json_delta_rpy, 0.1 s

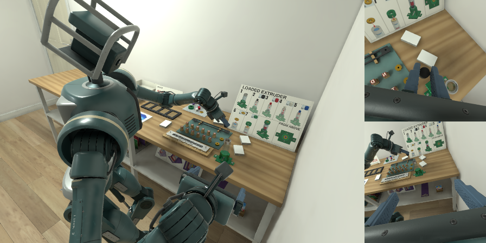R 370 -353 1129, 54 73 -41, 78 -62 -7, 110. L 583 147 985, 67 2 -74, 3 -100 -1, 21. Base. Camera 219 -679 1510, 14 84 -52, 99 -13 4

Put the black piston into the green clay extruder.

{"left": {"position": {"x": -1.4, "y": -16.9, "z": -2.5}, "rotation": {"roll": -0.1, "pitch": 0.1, "yaw": -1.0}, "grip": 0.16}}
